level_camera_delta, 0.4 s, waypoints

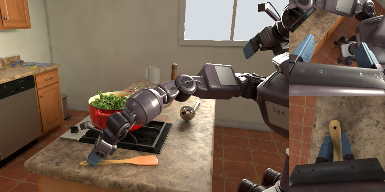R -197 501 797, -57 82 -4, -7 0 100, 21. L 381 92 785, -12 60 79, 98 -8 21, 94. Camera 1436, 0 30 95, 100 0 0

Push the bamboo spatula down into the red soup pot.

R500500500500500500479 L500500500
